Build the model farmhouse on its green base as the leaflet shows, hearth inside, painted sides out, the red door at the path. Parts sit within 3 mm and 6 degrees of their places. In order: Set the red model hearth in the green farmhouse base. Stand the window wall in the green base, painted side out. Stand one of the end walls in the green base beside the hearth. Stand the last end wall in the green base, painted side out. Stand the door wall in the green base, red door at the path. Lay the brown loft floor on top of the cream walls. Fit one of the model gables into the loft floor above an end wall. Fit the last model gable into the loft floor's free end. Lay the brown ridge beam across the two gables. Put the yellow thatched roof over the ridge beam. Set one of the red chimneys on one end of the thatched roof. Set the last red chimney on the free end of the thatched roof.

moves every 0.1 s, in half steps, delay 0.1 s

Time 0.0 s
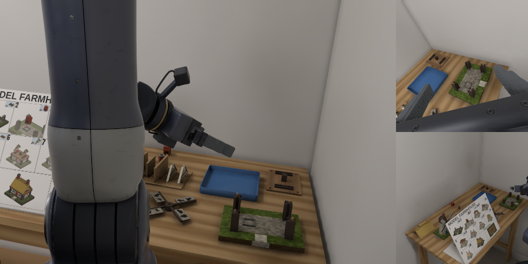C519 R509563416579546540545500411110e470475335

hold
R502494499e500494500
R502480499e500480500
R500466500e500466500
R500454500e501460494
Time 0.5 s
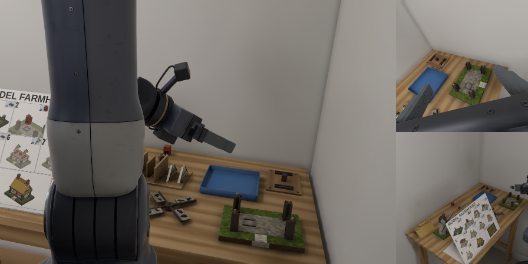C519 R509559416579546540545500411110e470471334

R502450499e501460489
R502452499e501458492
R500460500e500458503
R501476502e498460517
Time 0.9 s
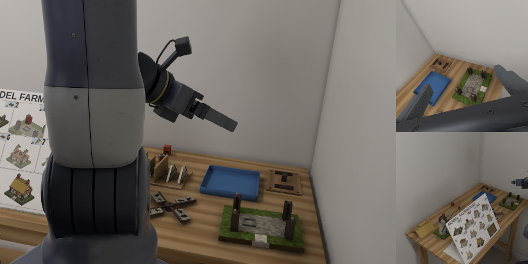C519 R509550416579546540545500411110e471464333

hold
hold
hold
hold
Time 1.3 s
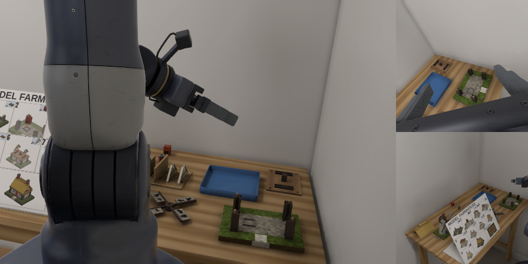C519 R509548416579546540545500411110e470459335

hold
B501502501
B506509504
B514520509
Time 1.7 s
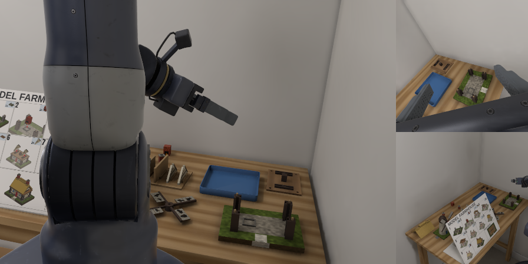C519 R509548417579546541546500411110e470459335

R498500504 B522532514
B528541518
B531546520
B532549521
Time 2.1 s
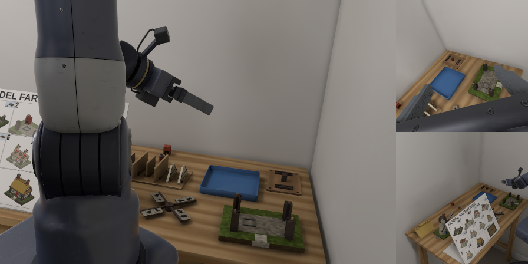C519 R496548434577546544550500413110e463459349

B532549521
B530546520
B526538517
B519528513
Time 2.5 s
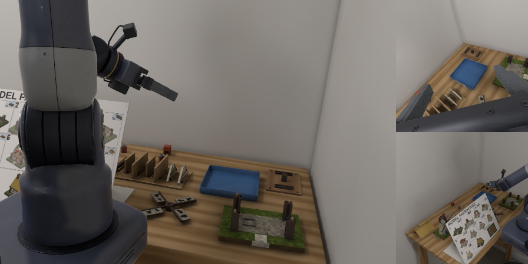C519 R474548460574546549555500417110e446459374

B512517508
hold
hold
hold
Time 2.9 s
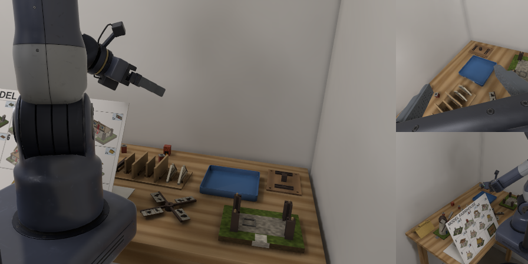C519 R470548465573546550557500417110e443459379

hold
hold
hold
R505510516502508515460
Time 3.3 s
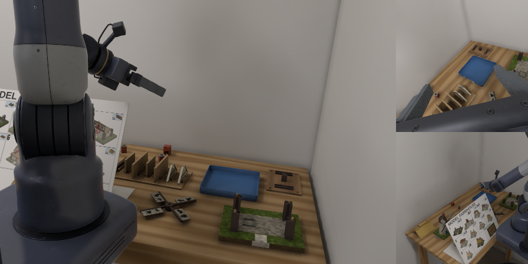C519 R471548464573546550557500418110e443459379

R510520532503518528460
R514524538505522532460
R512522539505522532460
R511520538507522531460
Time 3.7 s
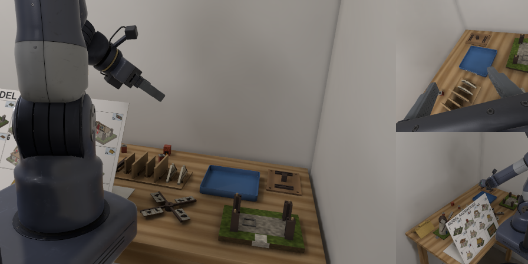C519 R473552471569559543544512411084e441459384

R510518536506522529467
R508518537506522529500
R506516538509524530500
R505516536508524528500
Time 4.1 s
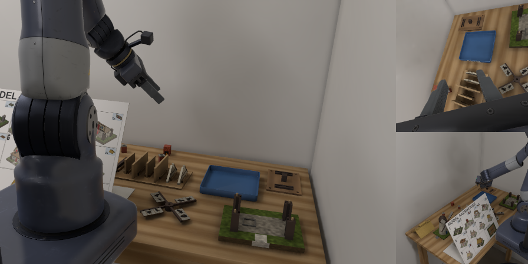C519 R475556479561572534525524406048e440459394

R506516538508524528500
R505516539509526527500
R502516538509526527500
R500518539509526527500
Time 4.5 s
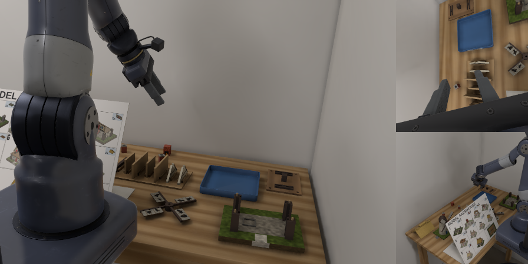C519 R476561489549583528497534406046e442460405

R500516539508526525500
R500516542510528524500
R498518543510528524500
R497518541510528524500
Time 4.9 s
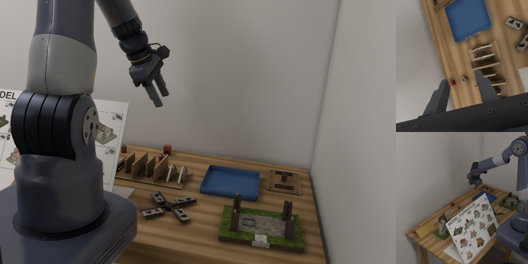C519 R475565498538589525471537412046e444463415

R497518541512528523500
R496520544512528523500
R496522544512528523500
R495524543512528523500
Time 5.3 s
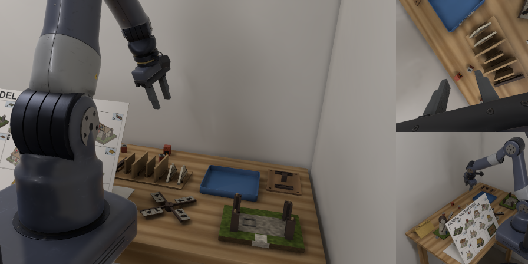C519 R474569507529593525449537422046e446465422

R495526543511528522500
R496528544512530521500
R497528541512530521500
R497530541512530521500
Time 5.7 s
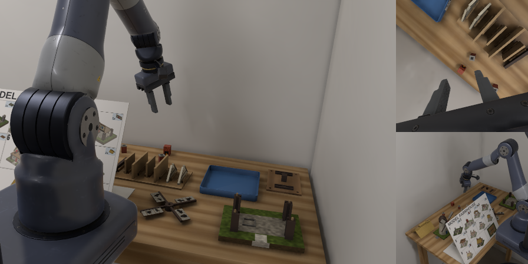C519 R473575516519594528428533439046e448470431

R497532541511530519500
R499536540511530519500
R500536539512530521500
R502540538514530520500
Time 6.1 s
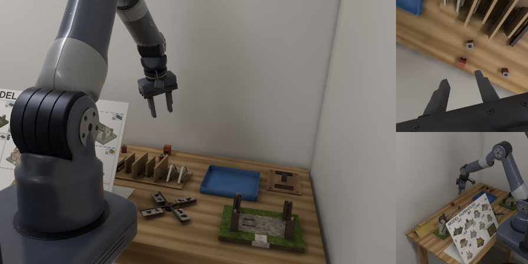C519 R473584527511594533410523463046e452477442

R502544538513532518500
R503546536513532518500
R504548535513532518500
R508550533513532518500
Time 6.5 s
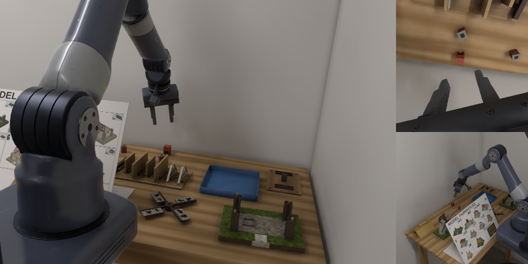C519 R473593534507592538402514484046e454482448

R510552529513532518500
R512554523512528516500
R509548518510524513500
R505530509507516508500
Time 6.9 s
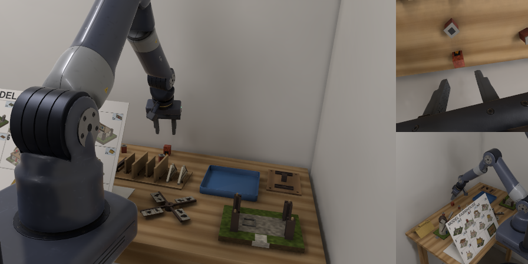C519 R475605541505589545400502507046e457491456

hold
R501498497
hold
hold
hold
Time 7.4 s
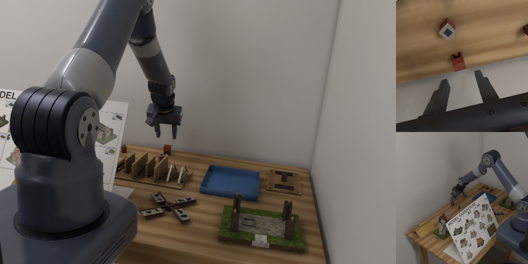C519 R476607542505588546401500512046e458494458

hold
R500496496
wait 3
R502516503
R505536509502498499500
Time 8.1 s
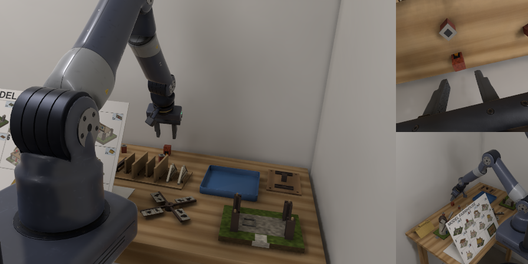C519 R476608542505588547401500512046e458494459

R505544509
R505538509
R502534508
R501532506
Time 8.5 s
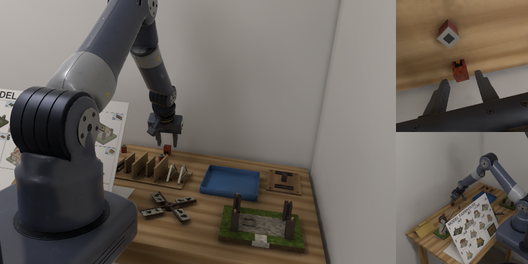C519 R477617544505588547401500511046e460501463

R501520502
hold
hold
R499498498500500500469
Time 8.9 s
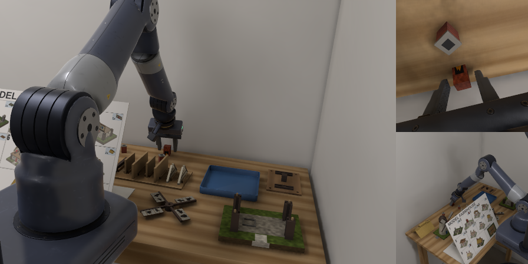C519 R477620545505588547401500511046e460503465

hold
hold
hold
hold
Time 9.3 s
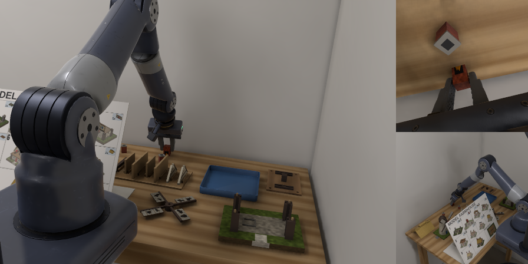C519 R477620545505588547401500511024e460503465

hold
R501496497
R501486497
R503474493
R516466469
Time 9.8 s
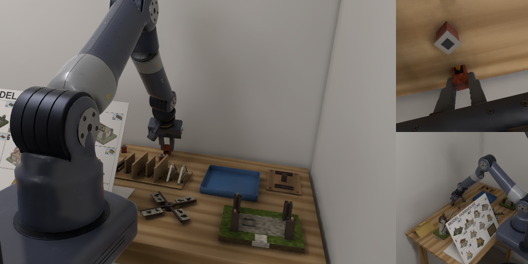C519 R477619545505588547401500511023e460503464

R533466438
R544470418501502502500
R549476407500502500500
R550480405
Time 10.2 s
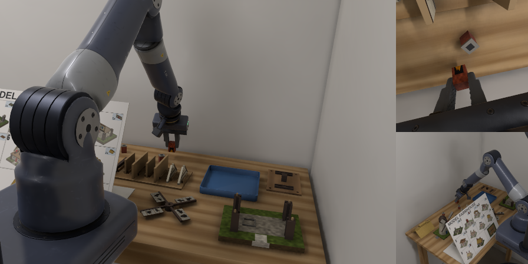C519 R484612531505588547401500512023e465491454

R552480404500502500500
R551480402
R551480402497502499500
R549482403
